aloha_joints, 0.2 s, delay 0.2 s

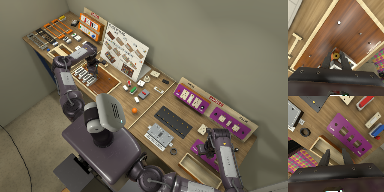R joints 106 69 -118 110 -75 1 85, 423 -337 133, 0 0 -100, 71 -71 0, 37. L joints 92 70 -122 58 -65 16 -155, 434 614 60, -1 -1 -100, -83 -55 1, 29. Torso joints 811. Base. Camera -50 -287 1270, 41 35 -85, 65 -76 0
[1.607, 1.222, -2.124, 1.005, -1.130, 0.285, -2.713, 0.26, 1.856, 1.203, -2.065, 1.922, -1.317, 0.019, 1.483, 0.34, 0.811, 0.000, 0.000, 0.000]

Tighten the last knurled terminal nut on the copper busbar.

[1.534, 1.233, -2.007, 0.989, -1.163, 0.249, -2.201, 0.26, 1.856, 1.203, -2.065, 1.922, -1.317, 0.019, 1.483, 0.34, 0.811, 0.000, 0.000, 0.000]
